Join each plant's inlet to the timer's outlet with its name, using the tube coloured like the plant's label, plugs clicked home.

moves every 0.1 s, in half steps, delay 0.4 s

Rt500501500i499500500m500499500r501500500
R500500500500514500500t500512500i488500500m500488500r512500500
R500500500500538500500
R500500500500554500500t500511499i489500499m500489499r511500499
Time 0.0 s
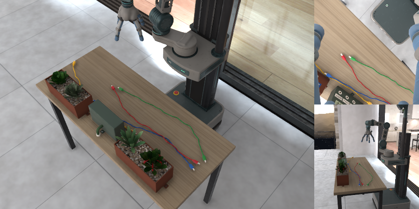C551 R461765593500600500569500428160t500407658i593500658m500593658r407500658e513709637

R500500500500558500500t500511499i490500499m500490499r510500499
R500500500500562500500t500512500i489500500m500489500r511500500
R500500500500568500500t500512500i488500500m500488500r512500500
R500498500500574500500t500513500i488500500m500488500r512500500e497498513
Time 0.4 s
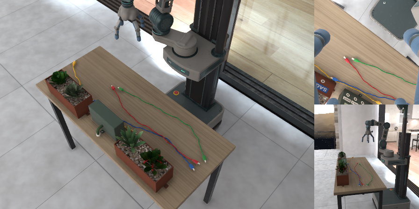C551 R461765593500600500550500414143t500419658i581500658m500581658r419500658e514709638

R500498500500578500500t500512500i488500500m500488500r512500500
R500500500500584500500t500512500i488500500m500488500r512500500
R501502498500590500500t500512500i488500500m500488500r512500500
R500500500500596500500t500512500i488500500m500488500r512500500
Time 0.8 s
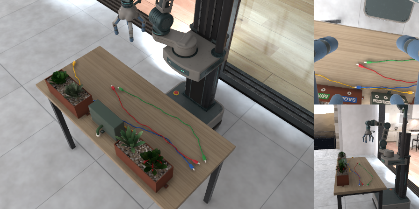C551 R461765593500600500502500400114t500435657i568500658m500568658r432500658e514709639

R500498502500598500500t500512500i488500500m500488500r512500500
R500498500500602500500t500512500i488500500m500488500r512500500
R500500498500604500500t500512500i488500500m500488500r512500500
R500500500500604500500t500512500i487500500m500487500r513500500e510506489
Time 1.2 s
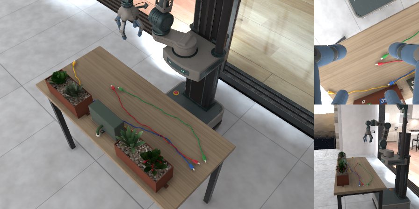C551 R461765593500600500439500421084t500450657i554500658m500554658r446500658e515710640

R500500500500602500500t500512500i487500500m500487500r513500500e515508484
R500500500500600500500t500510500i487500500m500487500r513500500
R500502500500598500500t500505500i489500500m500489500r511500500e511506485
R500500500500592500500t500503500i494500500m500494500r506500500
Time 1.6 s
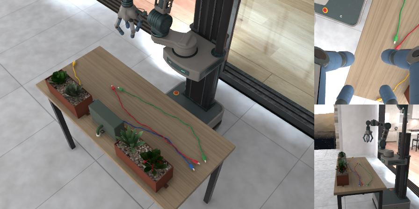C551 R461765593500600500401500486054t500466658i539500658m500539658r461500658e516711639

R500500500502586500500t500503499i496500498m500496498r504500498
R500500500502580500500t500509497i489500495m500489495r511500495
R500500500500576502500t500501500i499500500m500499500r501500500
R502500500500570502500t500498501
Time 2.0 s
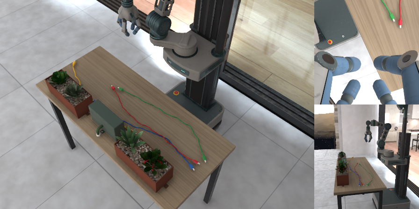C551 R461765593500600499417500555032t500475658i526500658m500526658r474500658e518712636

R500500500500566500500
R500500500500562500500
R500500500500558500500t500499500
R500500500500540500500
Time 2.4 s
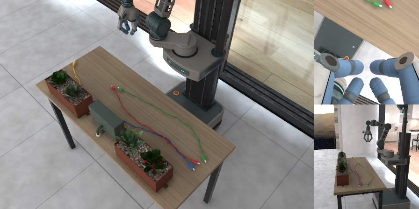C551 R461765593500600500460500591025t500478657i522500656m500522656r478500656e520713633

R500500500500518500500
hold
hold
hold
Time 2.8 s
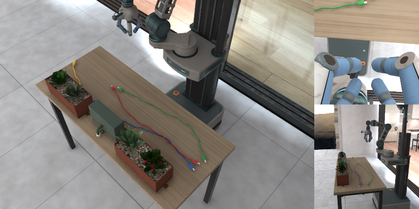C551 R461765593500600500499500600029t500476657i524500657m500524657r476500657e521714631

R500502500
R500510500e500512498
R500522500e500524498
R500532500e500534498
R500542500e500538500
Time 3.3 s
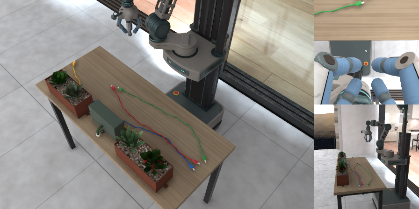C551 R461765593500600500501500600029t500476657i524500657m500524657r476500657e522714630

R500550500e500542500
R500550500e500542500
R500544500e500542500
R500540500e500542500
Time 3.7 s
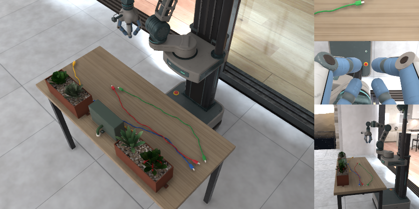C551 R461771593500600500501500600029t500476657i524500657m500524657r476500657e522720630

R500540500e500542500
R500542500e500542500
R500542500e500542500
R500540500e500542498
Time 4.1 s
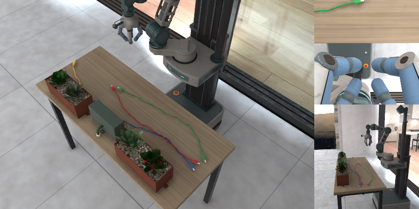C551 R461781593500600500501500600029t500476657i524500657m500524657r476500657e522729630

R500540500e500542498
R500542500e498542500
R500542500e498542500
R500540500e500542500
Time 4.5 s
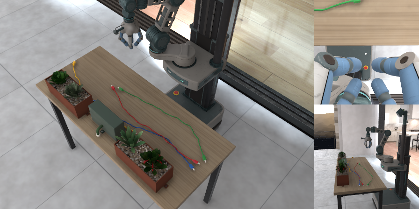C551 R461790593500600500501500600029t500476657i524500657m500524657r476500657e522738630

R500542500e500542498
R500542500e500542500
R500542500e500542500
R500540500e500542500
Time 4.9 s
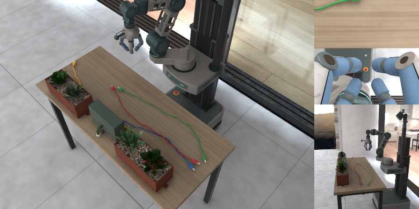C551 R461799593500600500500500600029t500476657i524500657m500524657r476500657e522748630

R500538500e498542500
R500534500e498542499
R500526500e498534499
R500514500e498518499
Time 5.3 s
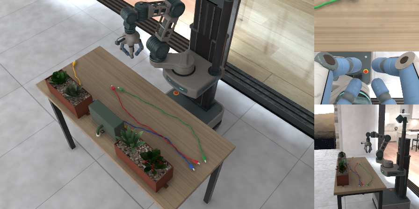C551 R461808593500600500501500600029t500476657i524500657m500524657r476500657e522757630

R500504500
hold
hold
hold
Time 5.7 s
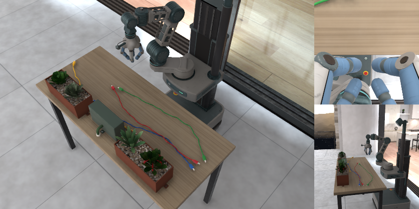C551 R461815593500600500500500600029t500476657i524500657m500524657r476500657e522764630

R496504482t500502499i497500499m500497499r503500499
R494508465t500506497i490500496m500490496r510500496
R490512451497500505500t500502499i496500498m500496498r504500498
R489514445492500510500t500505498i491500496m500491496r509500496e512506462
R487516437491500514500t500508497i487500494m500487494r513500494e523512449
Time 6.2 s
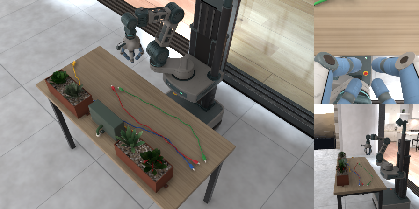C551 R461815592500600500501500600028t500477657i524500657m500524657r476500657e521763630

R487520421490500517500t500508496i488500494m500488494r512500494e516510461
R483522412486500520500t500494504i510500505m500510505r490500505e503504479
R482522406482500521500t500491505e497502486
R481524404480500521500e493500487
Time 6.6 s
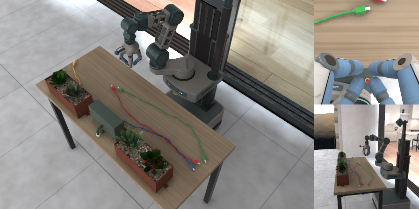C551 R458818580494600496500504600010t500483654i513500653m500513653r487500653e522764622

R481524404480500521500e489498486
R481524402480498521500
R479524404480498519500
R479526404478500520500e476490477
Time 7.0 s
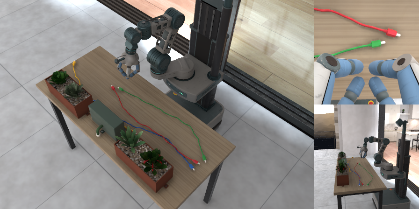C551 R454823560480597485499515599024t500478658i521500657m500521657r479500657e521764618

R476530407477500518500e473488473
R473534412477498518500
R467540420479498515500
R465544432482498512500
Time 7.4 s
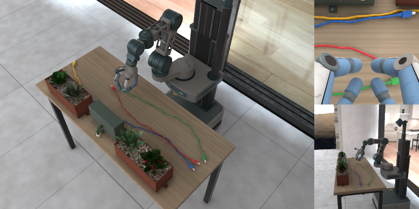C551 R449828539467590472496529596026t500477658i523500658m500523658r478500658e517762612

R470538452
R477528473
R487514489
R495504497498500500500
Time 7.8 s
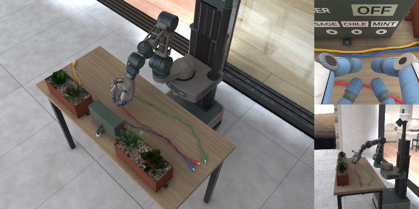C551 R442836521458581459491541591026t500477658i523500658m500523658r477500658e510759602

R500500500
hold
R498502499t500506500i495500500m500495500r505500500
R494504491
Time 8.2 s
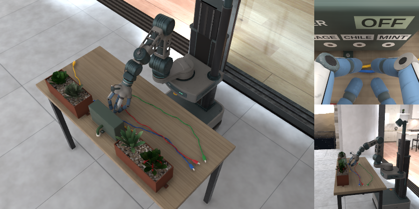C551 R439840517457580458491542590026t500477658i523500658m500523658r477500658e507758597

R488506484501500498500t500506500i494500500m500494500r505500500
R485506481t500506500i494500500m500494500r505500500
R486506483t500506500i495500500m500495500r505500500
R490508486t500506500i494500500m500494500r506500500
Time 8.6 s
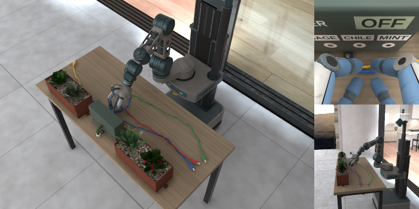C551 R438840517457580458491542590019t500482658i519500658m500520658r481500658e506758596

R491510488t500506500i494500500m500494500r506500500
R493512489t500506500i494500500m500494500r506500500
R494514493t500505499i493500499m500493499r507500499
R495512495t500506497i494500497m500494497r506500497
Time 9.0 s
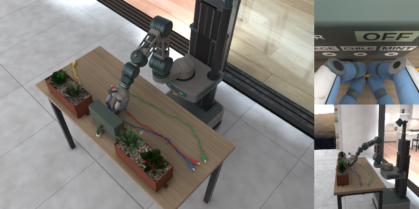C551 R436842513458581458491542590006t500488658i513500658m500513658r486500658e503758591

R497512497t500507496i491500496m500492496r509500496
R498512499
R500510500t500507497i491500496m500492496r509500496
R503506503r508500496
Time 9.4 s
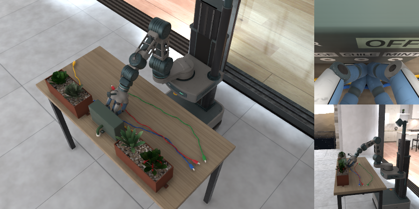C551 R434845511458581458491542590001t500490660i512500660m500511659r488500659e501758588

R510502508
R519500518
R527500527t500511495i486500493m500487494r513500493
R535500535t500513493i483500490m500484491r517500491
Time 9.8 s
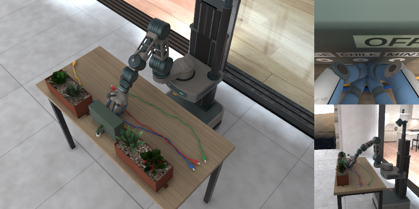C551 R434847511458581458491542590001t500491659i511500659m500510659r488500659e500758587

R540500538
R537500536i483500491r516500491
R532500530
R521498520e511504530
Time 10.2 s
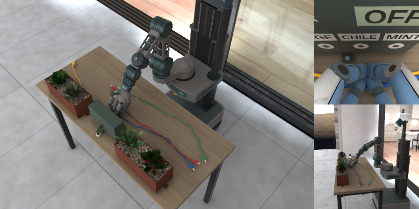C551 R440847516458581458491542590000t500491659i511500659m500510659r489500659e505758593

R511492510
R503482503
R503470495i484500491m500486492
R505466495t500505496i492500494m500493495r508500494
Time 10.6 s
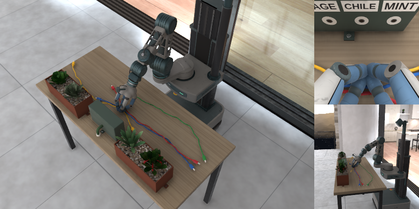C551 R446847523458580458491542590000t500492659i511500659m500509658r489500659e510759601

R505468495t500493498i504500497m500506498r496500497
R503480497t500492497i512500499m500513499r489500499
Rt500488499m500512500r489500500
Rt500490500i508500500
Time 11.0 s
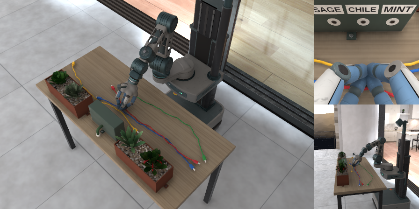C551 R447841523458581458491542590000t500491659i511500659m500510658r489500659e512760604

Rt500494501m500504500
R501498498
R505486488
R511476479500498500500
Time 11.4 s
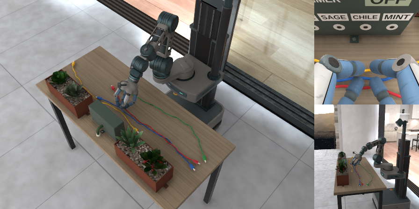C551 R448839522458581458491542590023t500479657i522500658m500522658r478500658e513760605

R516474474500488502500
R516476474501476504500
R511482479499468504500
R507490486499466504500
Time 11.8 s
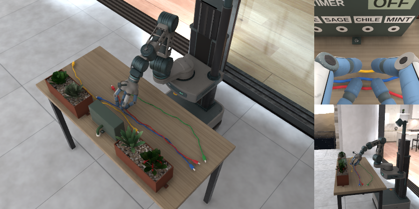C551 R449836520458581458491542590027t500477657i523500657m500523657r477500658e513760605

R505492488499464504500
R507494488497464503500
R505494488497464503500
R505496488499462502500
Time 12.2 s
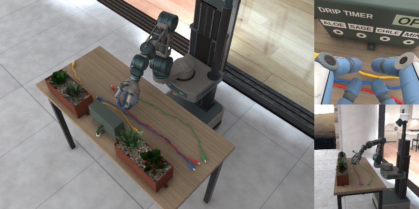C551 R452832515465580450470541586027t500477657i523500657m500523657r477500658e512760606

R507498488499462502500
R505498488497464503500
R505498486495464503500
R505500486497464503500
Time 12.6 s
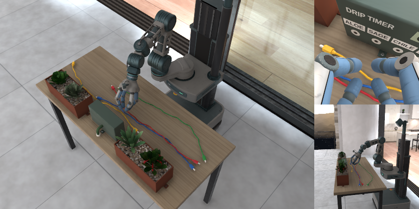C551 R454831512478578442447541574027t500477657i523500657m500523657r477500658e508759606

R507500486497464503500
R507502486497464503500
R505502486497464503500
R505502486497464503500
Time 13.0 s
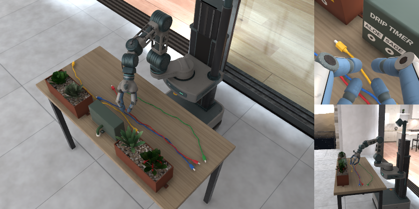C551 R455831509493577436428540556027t500477657i523500657m500523657r477500658e501758603

R507504486494464501500
R507504484494464501500
R507504484496464501500
R507506484496466501500
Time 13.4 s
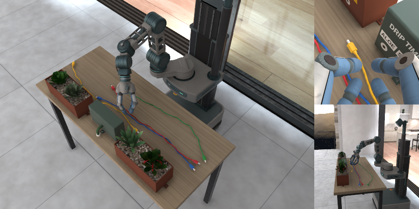C551 R457831506509575435415539534027t500477657i523500657m500523657r477500658e493758599

R510510481496472501500
R511510479498482500500
R509504486
R503500495500498498500
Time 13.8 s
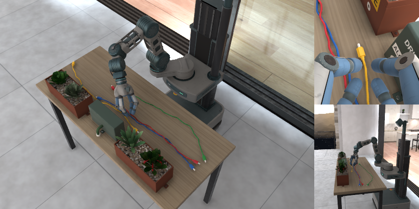C551 R459832503525573437408539509027t500477657i523500657m500523657r477500658e483761593

hold
hold
R503508493
R505516486
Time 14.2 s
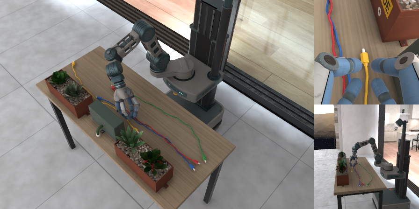C551 R461833500530573438408539501027t500477657i523500657m500523657r477500658e479763589

R508526480
R509534477
R509538475
R509538477
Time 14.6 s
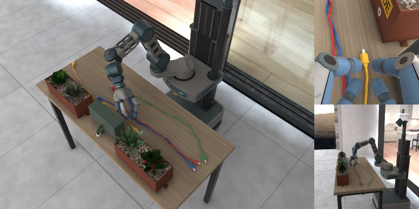C551 R461835499531572438408540501027t500477657i523500657m500523657r477500658e479763588

R507532486
R503524493499500502500t500505500i496500500m500495500r506500500
R501516498
R500510500500500500500t500505500i496500500m500495500r506500500
